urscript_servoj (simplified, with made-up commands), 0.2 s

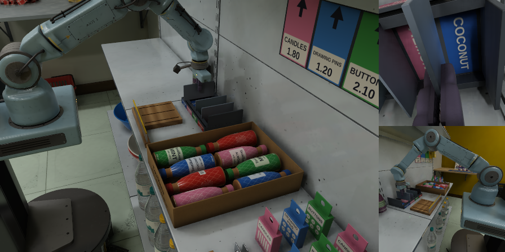R joints 0 58 13 78 -29 53 4, 670 75 93, -1 0 -100, 2 100 0, 3. Torso joints 434. Camera 232 -980 641, 29 79 -54, 94 -35 -1
servoj([0.0013, 1.0157, 0.2197, 1.3676, -0.5083, 0.9275, 0.0753])
rq_move(246)
set_torso([0.434])

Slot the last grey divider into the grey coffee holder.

servoj([0.0012, 1.0757, 0.2154, 1.2506, -0.5189, 0.9866, 0.0301])
rq_move(255)
